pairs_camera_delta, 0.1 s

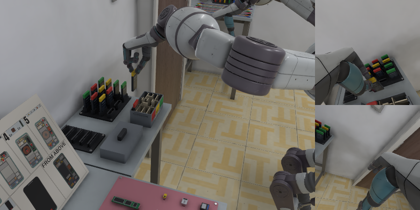R 280 -304 1442, -4 85 53, -83 -32 45, 119, tips 21 -14 152, 30 130 154, 6 130 155. L -89 -140 1226, -15 82 55, 97 22 -6, 0, tips 22 -45 152, 24 -70 154, 9 -56 79. Base. Camera 738, 4 -85 -53

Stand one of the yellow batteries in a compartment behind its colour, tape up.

R: position x=+0 y=+0 z=+0 rotation rx=+0.1 ry=+0.0 rz=+0.0 | L: position x=+21 y=+14 z=+0 rotation rx=-0.3 ry=+0.2 rz=-0.4 thumb thumb_x=+1 thumb_y=-6 thumb_z=-2 index index_x=+1 index_y=+6 index_z=-2 middle middle_x=+0 middle_y=+1 middle_z=+0 | base forward=+0 left=+0 turn_left=+0.0
